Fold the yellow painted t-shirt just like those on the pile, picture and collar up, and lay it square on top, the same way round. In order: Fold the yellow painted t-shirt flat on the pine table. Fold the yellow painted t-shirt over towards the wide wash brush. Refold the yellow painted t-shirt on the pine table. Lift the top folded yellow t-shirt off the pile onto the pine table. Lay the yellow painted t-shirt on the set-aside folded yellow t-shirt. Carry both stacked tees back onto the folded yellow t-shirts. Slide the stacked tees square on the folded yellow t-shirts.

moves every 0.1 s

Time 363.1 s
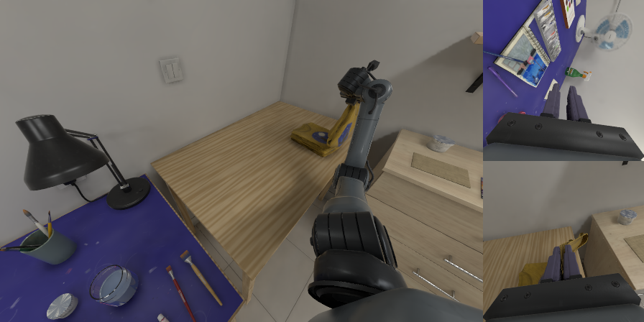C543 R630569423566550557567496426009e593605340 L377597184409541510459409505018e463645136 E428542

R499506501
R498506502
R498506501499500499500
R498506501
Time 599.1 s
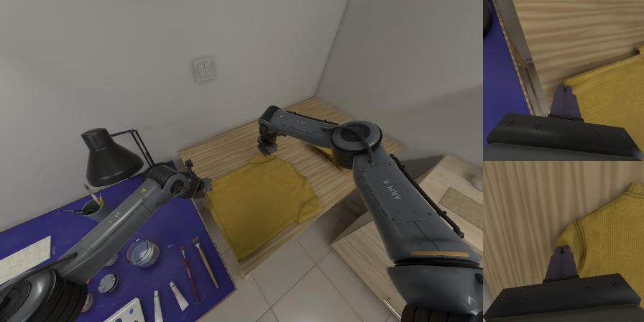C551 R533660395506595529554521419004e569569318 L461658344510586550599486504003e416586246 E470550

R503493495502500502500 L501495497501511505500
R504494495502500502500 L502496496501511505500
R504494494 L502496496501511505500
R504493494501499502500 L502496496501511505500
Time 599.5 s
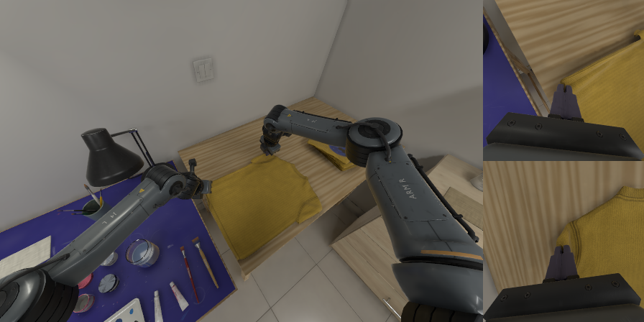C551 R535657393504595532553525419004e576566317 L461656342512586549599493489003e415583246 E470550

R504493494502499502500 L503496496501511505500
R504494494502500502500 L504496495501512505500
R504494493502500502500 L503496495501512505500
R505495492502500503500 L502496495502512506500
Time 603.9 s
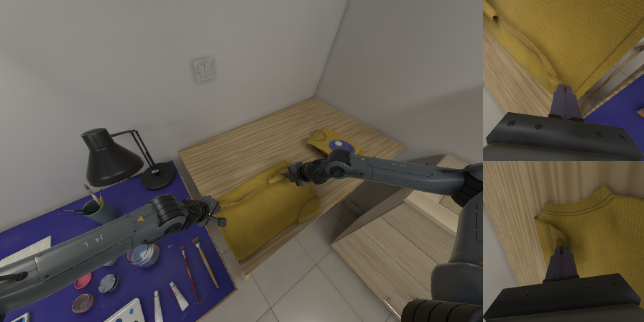C551 R554662361476581553546557432004e630574288 L474661320529585544447553434003e408566242 E470550

hold
R500500501
hold
hold
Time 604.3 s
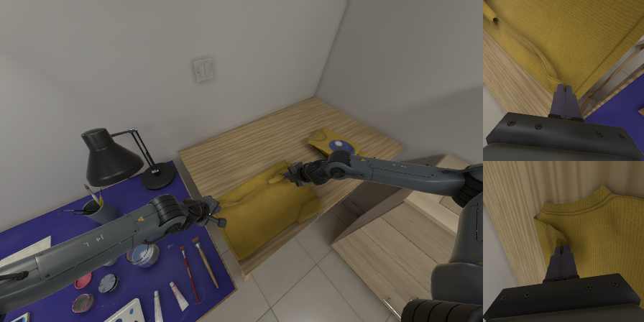C551 R554662361476581553546558432004e630574288 L474661320529585544447553434003e408566242 E470550

R500500500501500500500 L499501499500501500500
R500500500502500501500 L498501499501502500500
R500500499502500502500 L497501498501503499500
R501500499502500503500 L497501498501503499500
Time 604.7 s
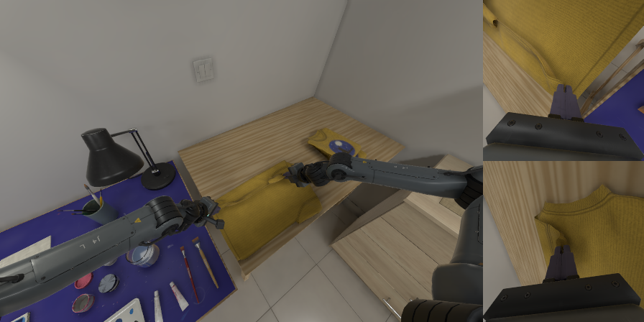C551 R554662361475580555544560434004e631575287 L473662319531584544445554436003e407566241 E470550

R501501500502500503500 L498500498502503499500
R500500500502500502500 L498500498502504499500
R499500500502500502500 L497501498502504499500e497496497
R500500500502500502510 L496501498502504499500
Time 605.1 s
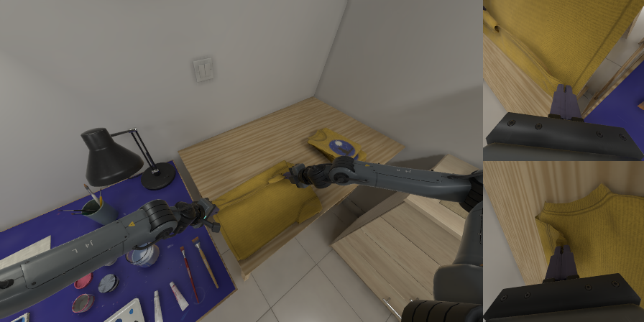C551 R554662361472577557542564435004e632575285 L472662318535582545442557441003e405565240 E470550

R500500500501500501506 L497501498501503499500e498496498
R500500500500500500514 L498501498501503500500e501492500
L498501499501503500500e503490501
L497501499501502499500e502491500
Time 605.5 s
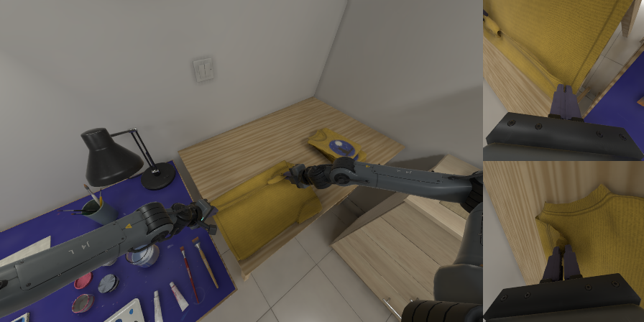C551 R555662361472577558542564436010e633575285 L471662318537581545440558445003e405562239 E470550

L498500498e500494499
R500499499 Le500499500
R501498498
R502496497
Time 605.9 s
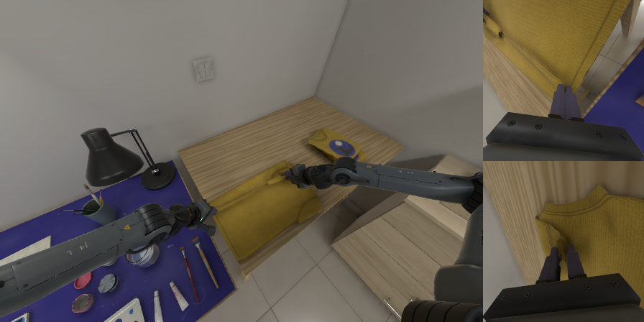C551 R555661360472577558542564436018e633575284 L471662317538581545440559445003e405561239 E470550

R503495495
R503494494
R503494494
R503494494
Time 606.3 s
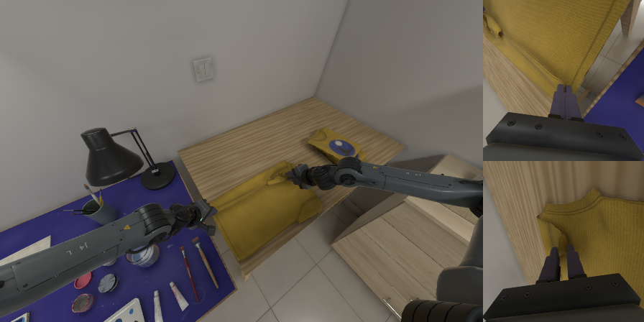C551 R556659358472577558542564436018e635575281 L471662317538581545440559445003e405561239 E470550

R504494493
R504494493
R503494495
R502495496500500500512
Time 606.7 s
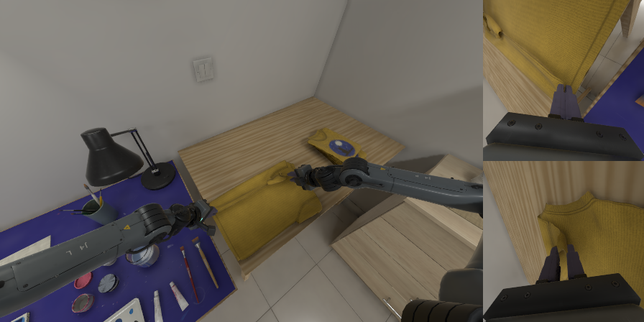C551 R558656355472577558542564436018e638575278 L471662317538581545440559445003e405561239 E470550

R502495495498499499500
R503494494497500499500
R503493494496500498500
R503492493495500497500
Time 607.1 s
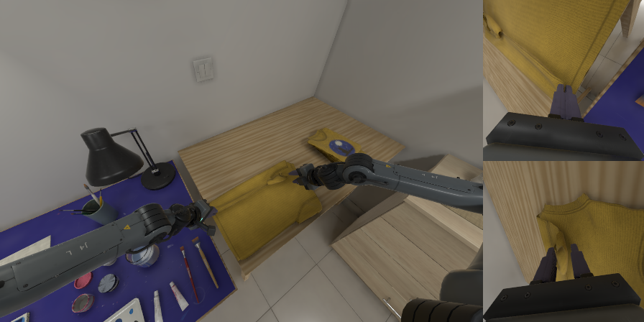C551 R559653352473580554544560433030e638575276 L471662317538581545440559445003e405561239 E470550

R504492493494500497500
R504491493494500497500
R504491491494500497500
R505490491494500497500
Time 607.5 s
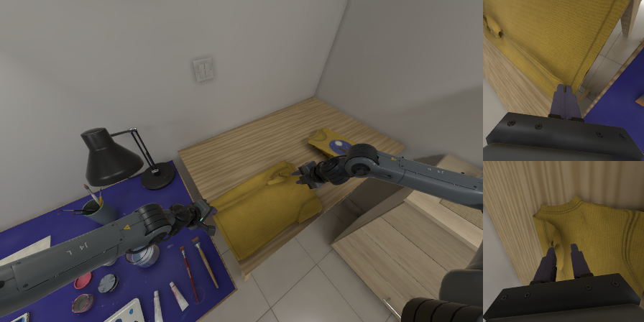C551 R561649348477586546546551428030e638574277 L471662317538581545440559445003e405561239 E470550

R505490491494500496500
R504491491494500496500
R503491492494500497500
R504492493494500497500
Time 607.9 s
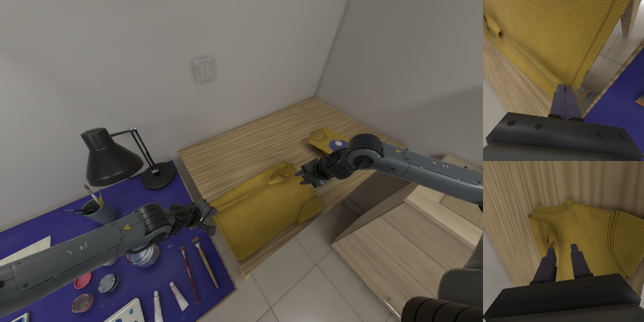C551 R562645345481590539548544424030e637573278 L471662317538581545440559445003e405561239 E470550

R504493494495500497500
R503494494496500498500
hold
R501499499
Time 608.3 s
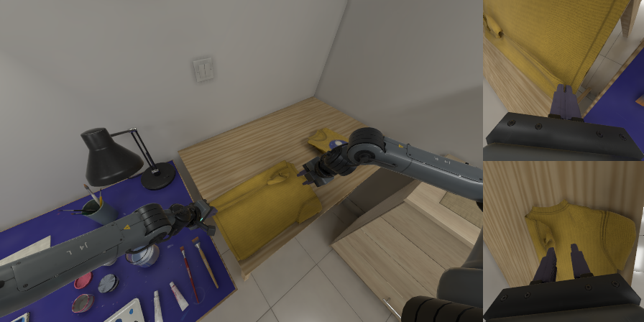C551 R564643343483593534549538422030e636572280 L471662317538581545440559445003e405561239 E470550

R500500500
hold
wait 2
R497501503498500499506
R493501507496500498500
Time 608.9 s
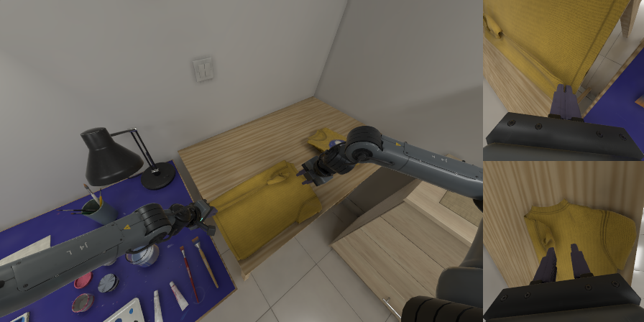C551 R563643344484593532550536421030e635572281 L471662317538581545440558445003e405561239 E470550

R490501510495500498500
R489502511495500497500e482490521
R489503511495500497500e479489522
R489502512495500497500e478489521
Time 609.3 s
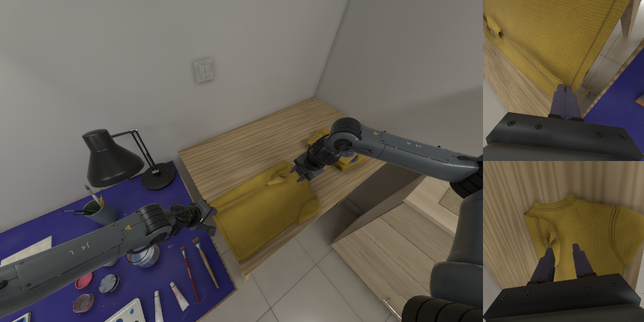C551 R558645349488596524551527418036e628569291 L471663317538581545440558445003e405562239 E470550

R489502512494500497500e477493521
R488501512494500497500e474492521
R487503512494500497500e474493520
R488502512494500497500e475494518
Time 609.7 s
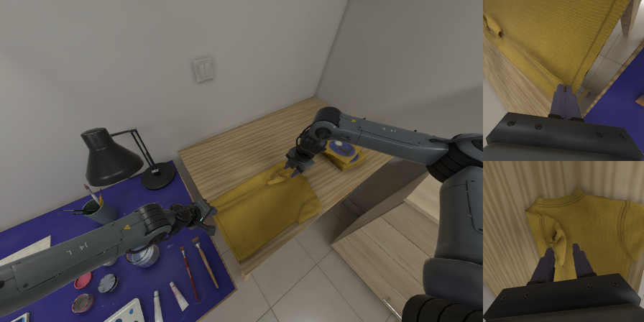C551 R553645354492599515552517416036e617565300 L471662317538581545440559445003e405561239 E470550

R489502511494500497500e475491516
R490502510495500497500e475489514
R491501510496500498500e476490512
R492501508497500498500e481493509
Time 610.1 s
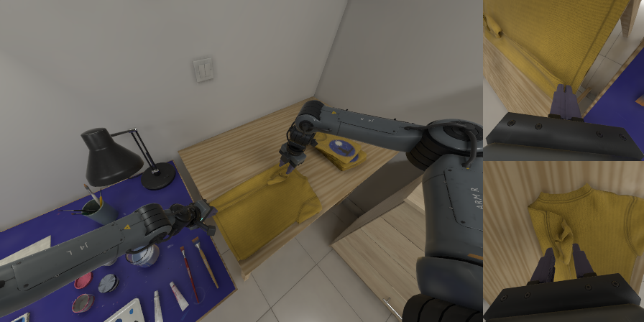C551 R549646359496600507552509415036e606561306 L471662317538581545440558445003e405561239 E470550

R496501504498500499500e489496505
hold
R500500500
hold
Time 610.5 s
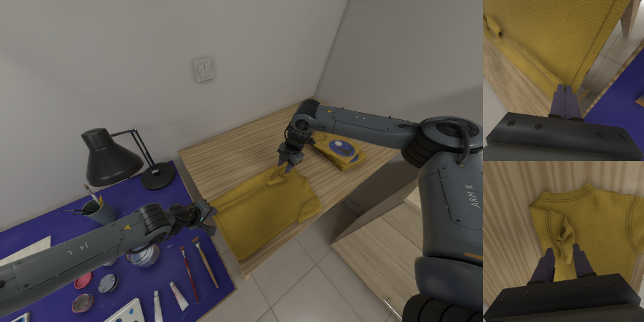C551 R548646359496600506552507415036e603560308 L471662317538581545440559445003e405561239 E470550

hold
R499504502499500499494
R499509503
R499511504499500499494
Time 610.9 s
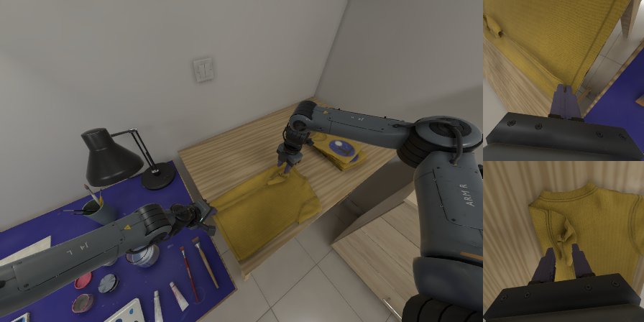C551 R548649360497600505553506415030e602560309 L471662317538581545440558445003e405561239 E470550

R499512505498500499494
R499512506498500499496
R499513505498500499500
R498513504498500498500
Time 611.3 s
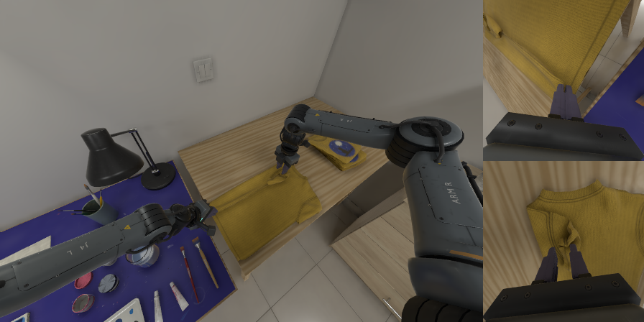C551 R547653363499600502553502415027e597562311 L471662317538581545440559445003e405561239 E470550

R499513504
R499512503499500499500
R500512502
R500510501
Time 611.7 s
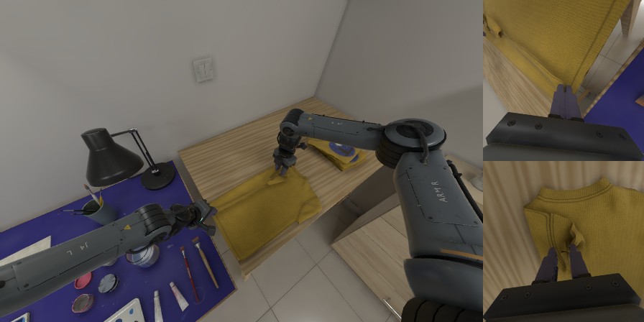C551 R547659364501600500553500415026e593565313 L471662317538581545440559445003e405561239 E470550

R500509501
R500509500
R500508500
R500506500
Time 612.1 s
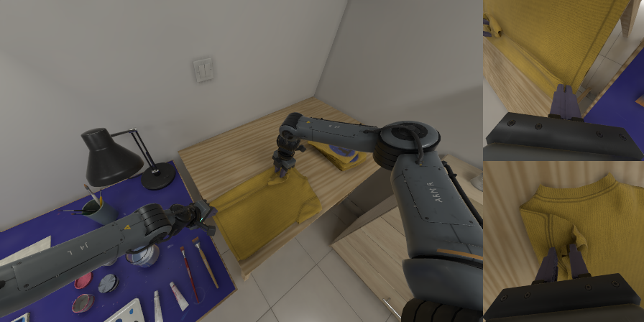C551 R547663364501600500553500415026e592566313 L471662317538581545440559445003e405561239 E470550

R500505499
R500503500
R500501500
R500500500
R500500500500500500494
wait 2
